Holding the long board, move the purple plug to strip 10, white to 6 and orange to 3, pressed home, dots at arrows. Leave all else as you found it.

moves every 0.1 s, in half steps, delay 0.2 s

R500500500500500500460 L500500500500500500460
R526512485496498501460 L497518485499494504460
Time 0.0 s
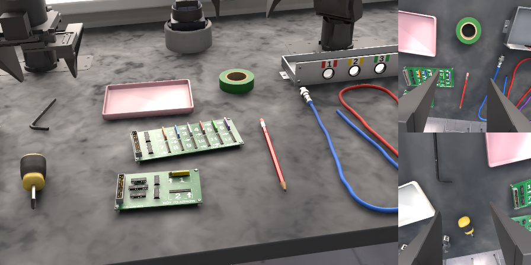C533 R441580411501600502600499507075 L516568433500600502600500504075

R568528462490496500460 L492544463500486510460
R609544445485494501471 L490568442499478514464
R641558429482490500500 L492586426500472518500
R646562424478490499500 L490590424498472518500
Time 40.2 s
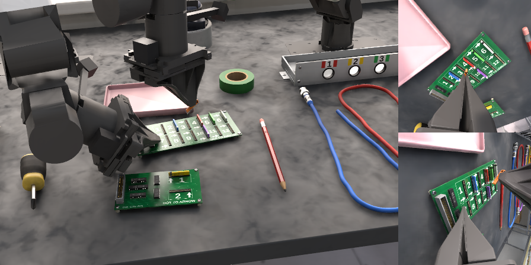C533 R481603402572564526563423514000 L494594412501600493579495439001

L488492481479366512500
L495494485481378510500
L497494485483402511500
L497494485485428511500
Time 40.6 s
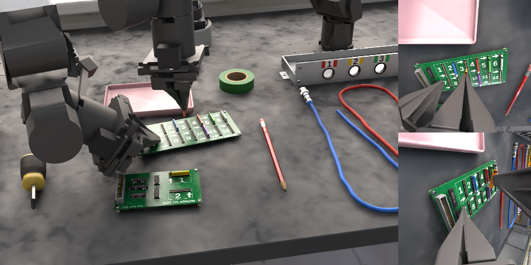C533 R481603402572564526563423514000 L492596412505599488600495496001

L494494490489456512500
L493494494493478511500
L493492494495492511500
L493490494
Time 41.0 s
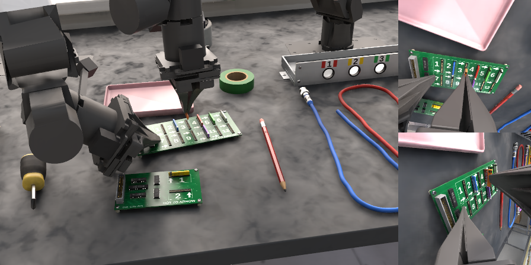C533 R481603402572564526563423514000 L493597412507599487596497527001

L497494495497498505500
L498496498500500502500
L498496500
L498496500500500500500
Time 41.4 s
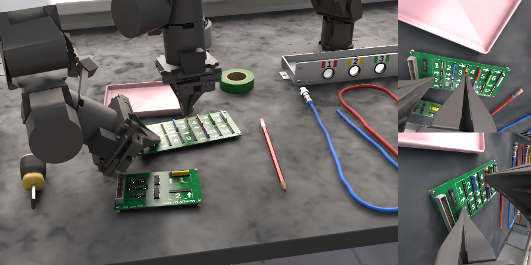C533 R481603402572564526563423514000 L492599412506599487596497528001

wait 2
L497490485478496499500
L497488475460494497500
L498488471450492495500
L499486477450494495500
L497486485468498497500
L498494491486500499500
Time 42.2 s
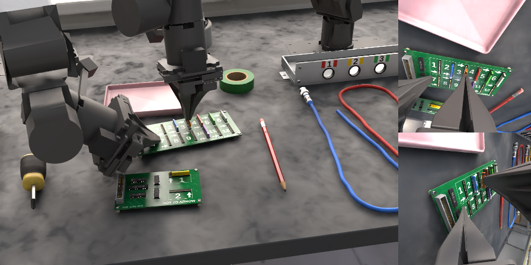C533 R481603402572564526563423514000 L493600412510596475596497528001

L500496492496500499500
L501498496
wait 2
L505496495498504498500
L508496494497506495500
L505496495
L500496498500502500500
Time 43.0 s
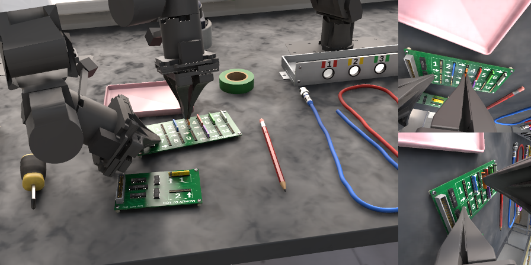C533 R481603402572564526563423514000 L493600411511595471596498528001

L498496500500500500500
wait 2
L502512500503500497500
L505526503505500495500
L505532503506500493500
L505534505
L505532505506500493500
L505526503
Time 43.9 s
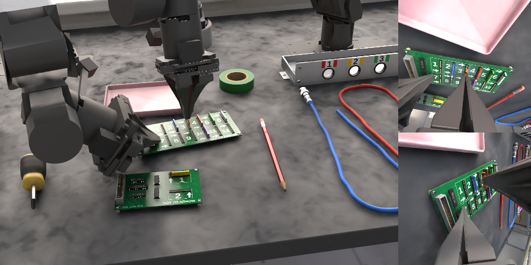C533 R481603402572564526563423514000 L493600411511595471596497527001

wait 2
L513540513510500490500
L521556525516500485500
L532580540525500479500
L545602555531500472500
L551614563536500469500
L558622569538500468500
L560622569
L555616564
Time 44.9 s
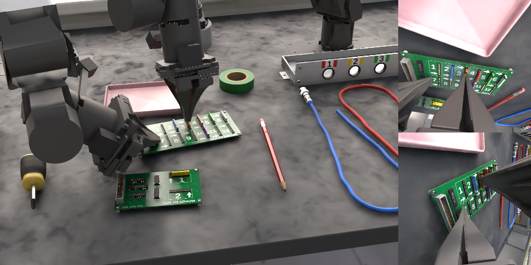C533 R481603402572564526563423514000 L493602412513595472596495527001

L539586544526500477500
L519552523513500489500
L505516507503500497500
L495488495495500503500
L497490497
L500498500500500502500
L502500500500500500500
hold
hold
L502500502500500500512
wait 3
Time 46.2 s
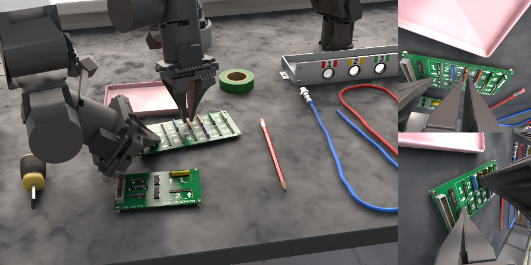C533 R481603402572564526563423514000 L493601411512595471596496527013

R418648500482486562500 L502484502500500502500
R440614501487490546500 L503456503501502506500
R463576500491494531500 L507436506505502507500
R482538498495498515500 L510422510506504508500
R493500496495498505500 L521412515514506509500
R496464491491500496500 L541414519522506511500
R494442490489500495500 L567424530535506510500
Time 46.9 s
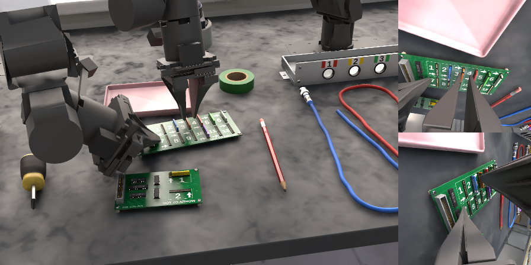C533 R481603402573564526562423514000 L494599412512596474596495527013

R488430491488500499500 L589436541543506510500
R474424496485498511500 L599442543546506513537
R455426500486498528500 L596446540542504514500
R433430505484498544500 L585452540536504514500
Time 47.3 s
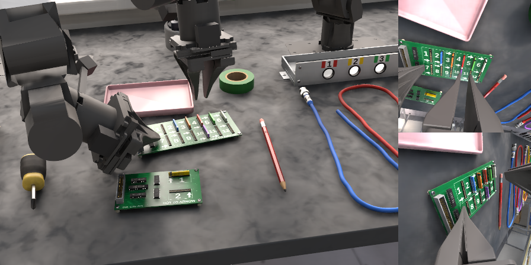C533 R481600402574563526561422513000 L500591414509598484596495527013

R411432513482496560500 L567462538528504512500
R398432516481496565500 L543474528519504508500
R394432517479496565500 L518486510507504504500
R402438517479496559540 L502492500502502502500
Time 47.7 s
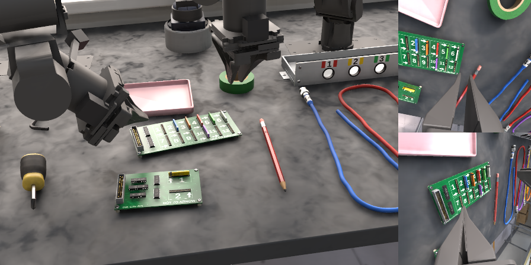C533 R476592402566572522570431518000 L513586415504600499596496528013

R415452514481498547540 L497496497
R440468511487498532540
R472486508494500517528
R493498505499500506500
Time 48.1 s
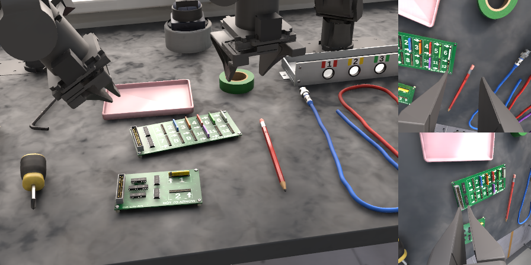C533 R465584404546587516584452523022 L515585416503600503596496528050

hold
hold
hold
hold
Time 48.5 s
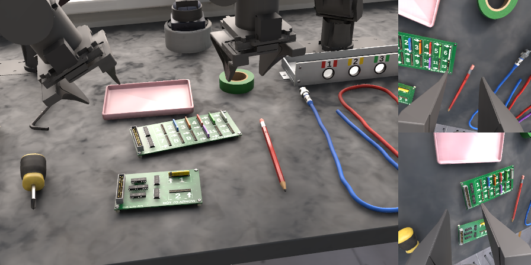C533 R462583405540590515587457524050 L515585416503600502596496528050

hold
hold
hold
hold
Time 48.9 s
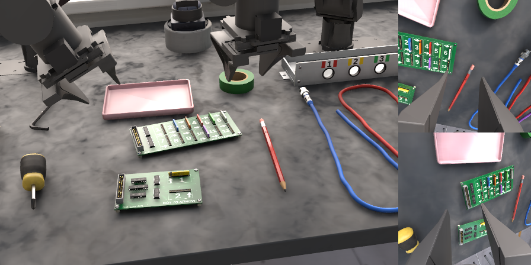C533 R462583405540590515587457524050 L515585416503600502596496528050

hold
hold
hold
hold
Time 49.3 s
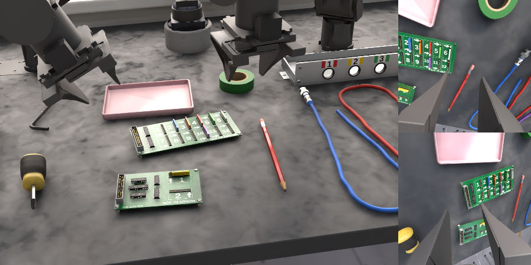C533 R462583405540590515587457524050 L515585416503600502596496528050

done
